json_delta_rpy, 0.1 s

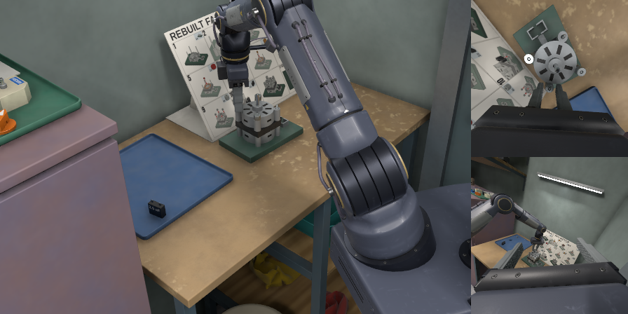R 349 -121 489, 55 83 -7, 78 -48 39, 110. L 582 296 113, -1 0 -100, -99 15 1, 25. Base. Camera -668 588 857, 80 -18 -58, -25 -97 -5

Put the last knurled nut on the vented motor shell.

{"left": {"position": {"x": -0.1, "y": 0.0, "z": 0.0}, "rotation": {"roll": -0.1, "pitch": -0.5, "yaw": 11.4}}}
